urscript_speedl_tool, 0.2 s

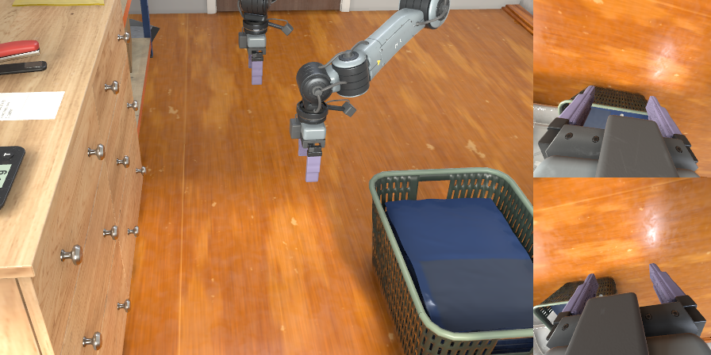R -16 747 1517, 0 100 0, -11 0 99, 94. L 114 778 1114, 0 100 0, -11 0 99, 94. Base. Camera 1354, 1 59 80, 100 -2 0

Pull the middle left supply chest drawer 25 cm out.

speedl(in_tool([0.000, 0.000, 0.000, 0.00, 0.00, 0.00]), a=5) # right
rq_move(0) # right
speedl(in_tool([0.000, 0.000, 0.000, 0.00, 0.00, 0.00]), a=5) # left
rq_move(0) # left
set_base([0.214, 0.140, 0.00])
